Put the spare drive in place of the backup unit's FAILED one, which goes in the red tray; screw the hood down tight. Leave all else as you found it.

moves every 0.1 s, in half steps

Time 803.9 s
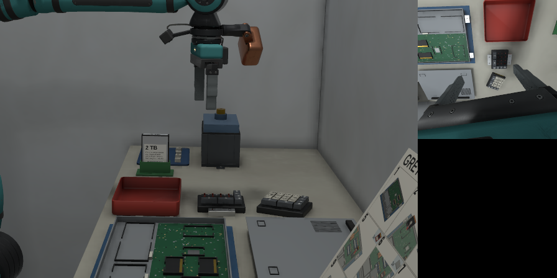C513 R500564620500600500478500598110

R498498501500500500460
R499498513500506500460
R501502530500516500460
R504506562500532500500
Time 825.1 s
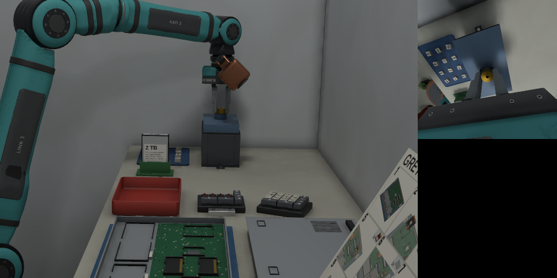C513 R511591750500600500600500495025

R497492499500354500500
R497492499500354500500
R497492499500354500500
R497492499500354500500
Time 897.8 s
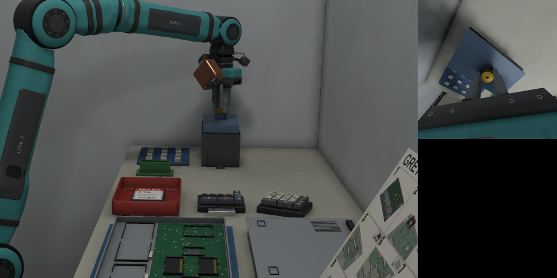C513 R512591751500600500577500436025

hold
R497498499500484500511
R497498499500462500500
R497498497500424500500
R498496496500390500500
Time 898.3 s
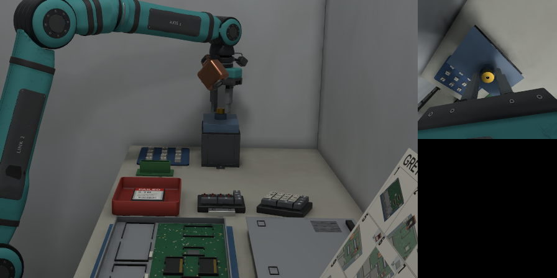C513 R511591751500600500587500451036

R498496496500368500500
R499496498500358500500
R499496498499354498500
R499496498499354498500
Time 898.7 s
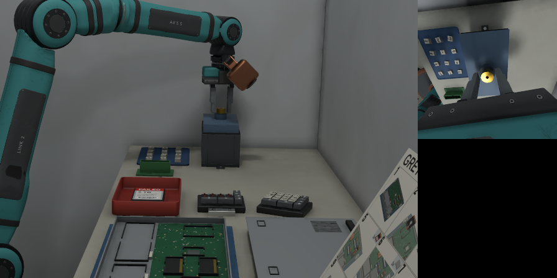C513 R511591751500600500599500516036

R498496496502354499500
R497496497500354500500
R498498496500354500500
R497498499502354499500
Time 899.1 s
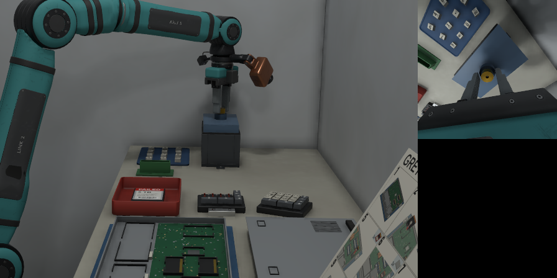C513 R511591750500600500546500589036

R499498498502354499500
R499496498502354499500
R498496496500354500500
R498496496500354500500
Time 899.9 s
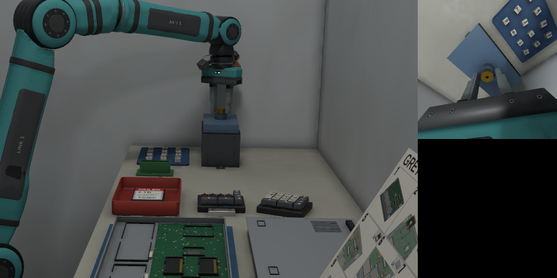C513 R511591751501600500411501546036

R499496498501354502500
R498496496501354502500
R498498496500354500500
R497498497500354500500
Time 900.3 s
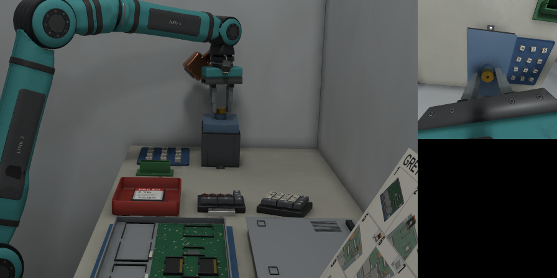C513 R512591750500600500410500456036

R497496499500354500500
R497496499498352501500
R499498498498352501500
R499498498500356500500
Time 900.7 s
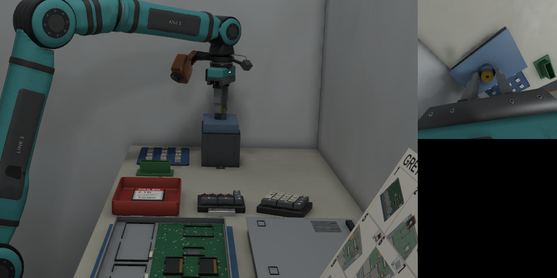C513 R511591750500600500473500404036

R499498498500366500500
R499496498500382500500
R499496498499418498500
hold
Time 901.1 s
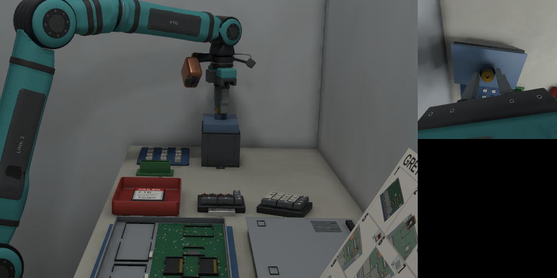C513 R511591751500600500535500406036

hold
R497498497500496500464
hold
hold
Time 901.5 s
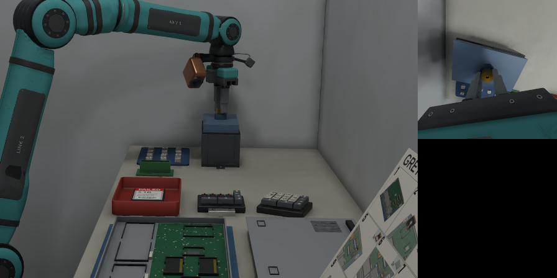C513 R511591750500600500547500412023

hold
R497498499500504500500
R497498499500518500500
R497500499500538500500
R497500499500574500500
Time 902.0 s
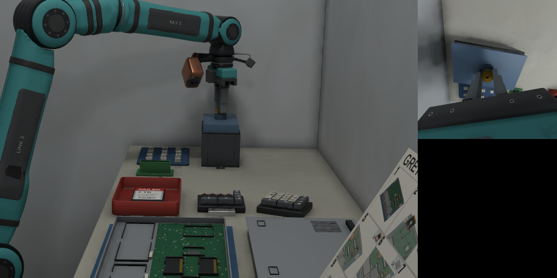C513 R512591750501600500540500408023

R497500499500608500500
R497500499500634500500
R497500499500644500500
R497500499501648502500
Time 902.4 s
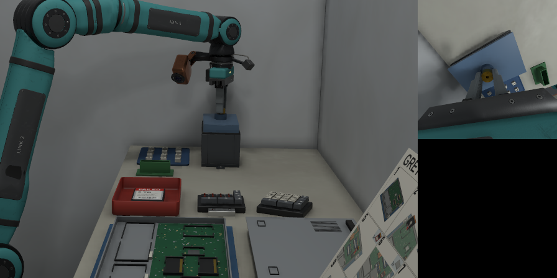C513 R512591750501600500475500403023

R497500499503648501500
R497500499502648499500
R497500499502648499500
R497500499502648499500
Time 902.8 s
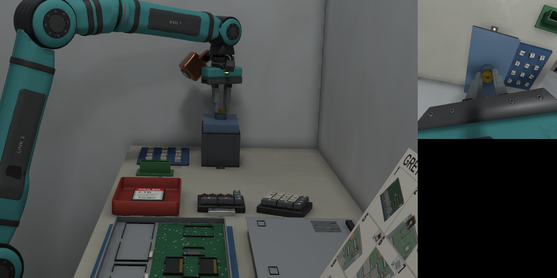C513 R511591750500600499411500454023

R497500499502648499500
R497498499502648499500
R497498499502648499500
R497498499502648499500
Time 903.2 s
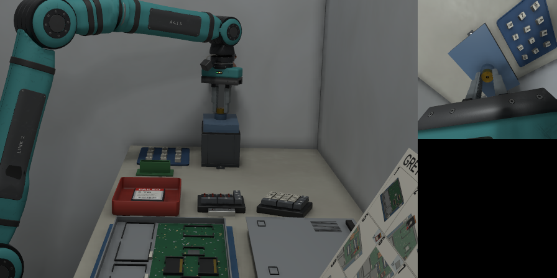C513 R511591750500600500410500544023

R497498499502648499500
R499498498501648497500
R499498498501648497500
R499498498501648497500
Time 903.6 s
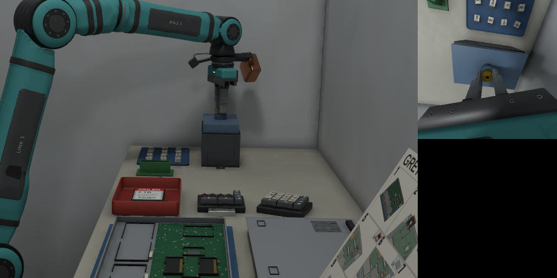C513 R511591750500600500473500596023

R499498498499648498500
R499498498500646500500
R499498498500646500500
R499498498500646500500
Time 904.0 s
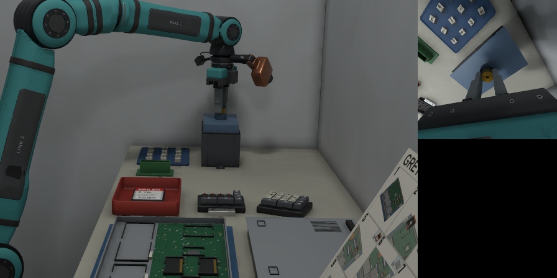C513 R511591750500600500553500585023

R499498498500646500500
R499498498500646500500
R499498498500646500500
R499498498500646500500
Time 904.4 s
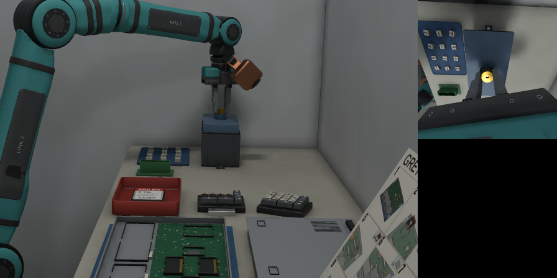C513 R511591750500600500598500518023

R499498498500644500500
R499498498500636500500
R499498498500620500500
R499498498500582500500
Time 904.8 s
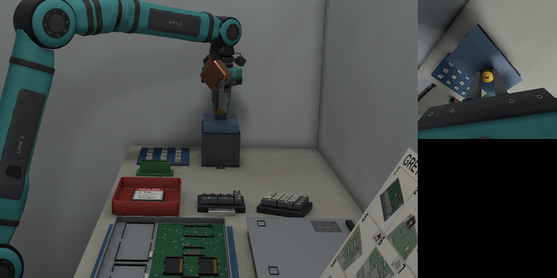C513 R511591750500600500584500446023

R497498499500544500500
hold
hold
hold
hold
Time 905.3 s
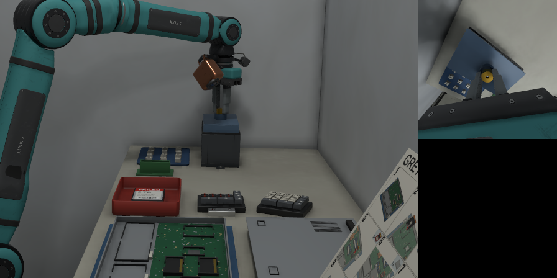C513 R511591750500600500577500436023

R499498498500484500513
R499498498500462500500
R498496496500424500500
R498496496500390500500
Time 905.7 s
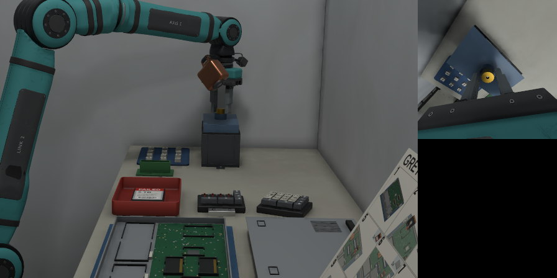C513 R511591751500600500587500451036

R498496496500368500500
R499498498499358498500
R499498498499354498500
R497496499500354500500
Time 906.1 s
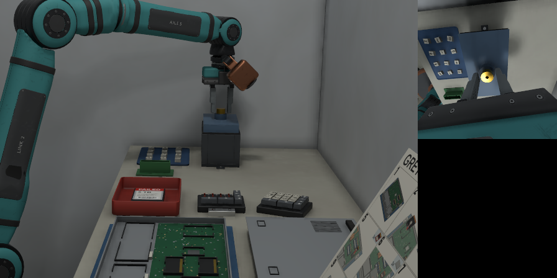C513 R512591751500600500597500526036

R497496497500354500500
R497496497500354500500
R498496496502354499500
R499496498502354499500
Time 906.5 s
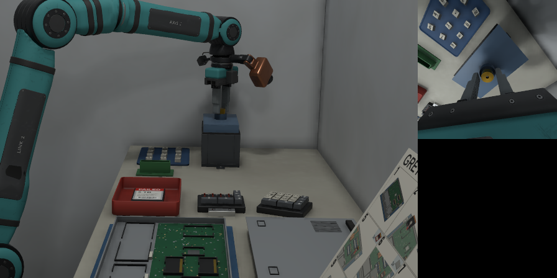C513 R511591751500600499546500589036

R499498498502354499500
R499498498500354500500
R499498498500354500500
R499496498500354500500
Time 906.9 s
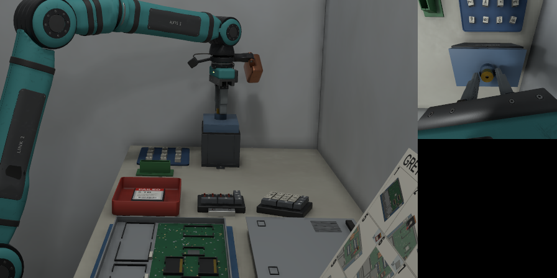C513 R511591751500600500465501594036

R498496496500354500500
R498496496500354500500
R498498496500354500500
R499498498501354502500
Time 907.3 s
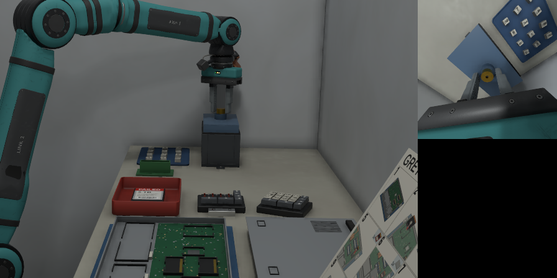C513 R511591750501600500407501537036

R499498498501354502500
R499496498501354502500
R499496498500354500500
R497496499500354500500
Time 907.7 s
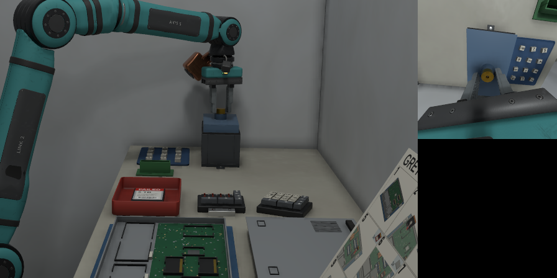C513 R511591750500600500406500466036

R497498499500354500500
R497498499500352500500
R498498496498352501500
R498496496498356501500
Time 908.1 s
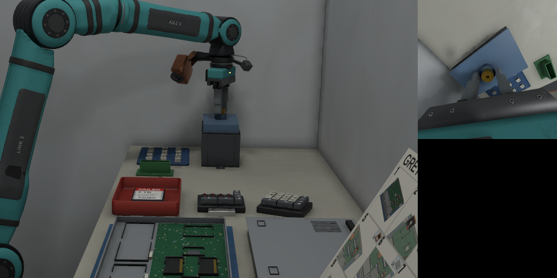C513 R511591751500600501473501404036

R499496498498366501500
R499496498500382500500
R499498498500418500500
hold
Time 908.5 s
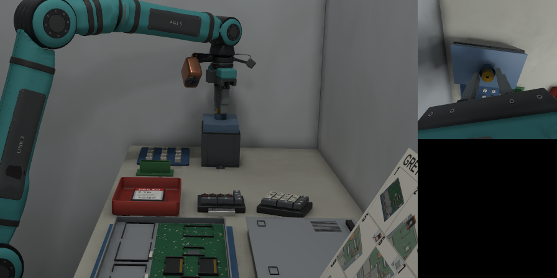C513 R511591751500600500540500408036

hold
R499498498499496498464
hold
hold
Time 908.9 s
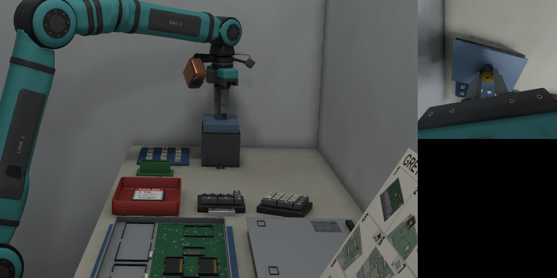C513 R512591750500600500547500412025

R497496499
R497496499500504500500
R497498499500516500500
R497498499500538500500
R497498499500574500500
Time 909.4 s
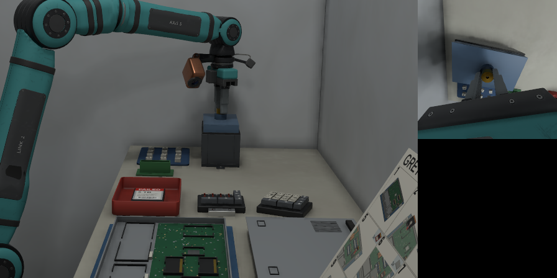C513 R512591750500600500540500408025

R497498499502608499500
R497498499502632499500
R497498499502644499500
R497498499502648499500
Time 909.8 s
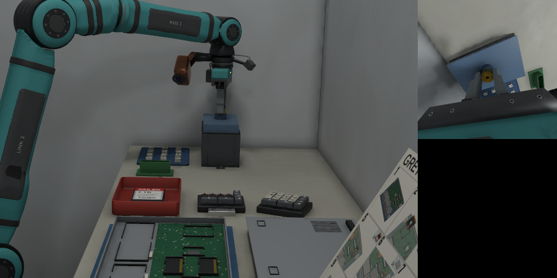C513 R512591750500600500475500403025

R497498499502648499500
R497498499502648499500
R497498499502648499500
R497498499502648499500
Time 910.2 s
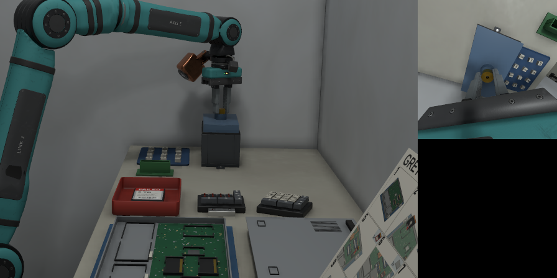C513 R511591750500600500411500454025

R497498499502648499500
R497498499502648499500
R498498501502648499500
R498498501502648499500
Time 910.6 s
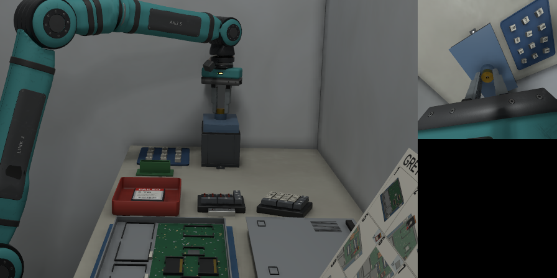C513 R511591750500600500403500525025

R498498501501648497500
R500498500501648497500
R500498500499648498500
R499498498499648498500
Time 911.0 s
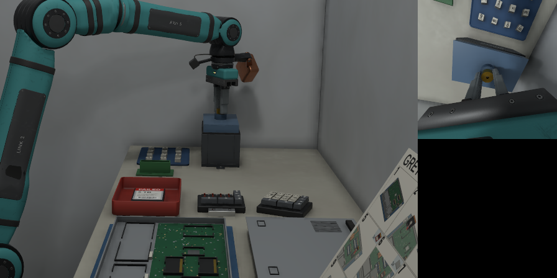C513 R511591750500600500453500588025

R499498498499648498500
R499498498499648498500
R499498498499648498500
R499498498500648500500
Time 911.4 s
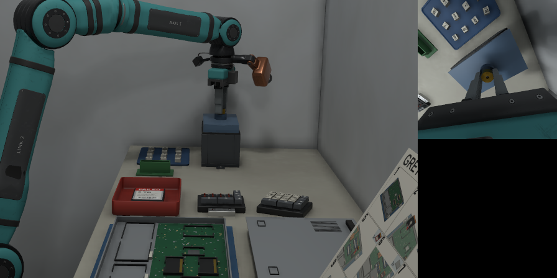C513 R511591750500600500544500590025

R499498498500646500500
R499496498500646500500
R499496498500646500500
R499496498500646500500
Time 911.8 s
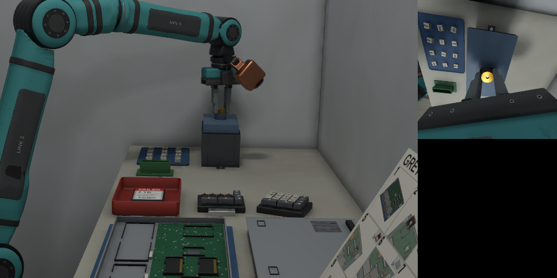C513 R511591751500600500596500527025

R499496498500644500500
R499496498500636500500
R499496498500620500500
R499496498500582500500
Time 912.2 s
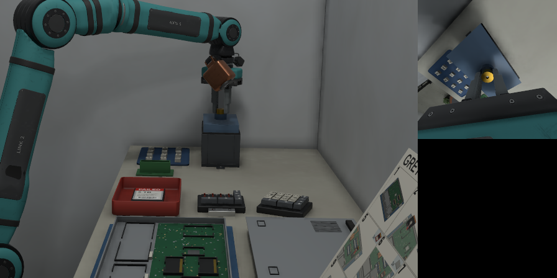C513 R511591751500600500588500452025

hold
hold
R497496497500504500500
hold
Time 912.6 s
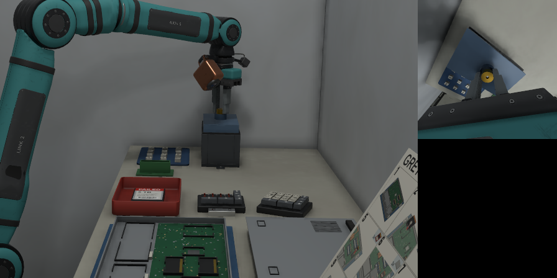C513 R512591751500600500577500436025

hold
hold
R497496497500484500511
R497496497500462500500
R499496498500424500500
